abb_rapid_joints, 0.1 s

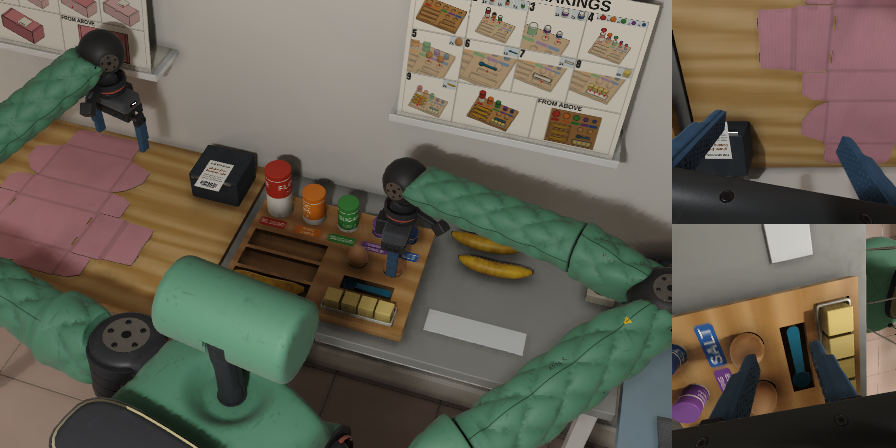R joints 108 31 -97 119 111 -86 -19, 582 8 109, -11 -1 -99, -96 -25 11, 50. L joints 83 95 -53 118 105 -115 27, 480 617 243, 0 0 -100, 0 100 0, 110. Torso joints 460. Camera -393 -442 1359, 58 35 -73, 52 -85 1
T_ROB_R: MoveAbsJ [107.8,30.9,-96.5,119.0,110.6,-85.9,-18.7], vmax, fine, tool0;
T_ROB_R: g_MoveTo 50.4;
T_ROB_L: MoveAbsJ [82.6,94.7,-53.1,118.2,105.1,-115.3,27.0], vmax, fine, tool0;
T_ROB_L: g_MoveTo 110.0;
Set_torso [460.5];

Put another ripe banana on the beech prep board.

T_ROB_R: MoveAbsJ [107.8,35.0,-98.2,118.4,107.2,-85.8,-23.3], vmax, fine, tool0;
T_ROB_L: MoveAbsJ [82.6,94.7,-53.1,118.1,105.0,-115.3,27.0], vmax, fine, tool0;
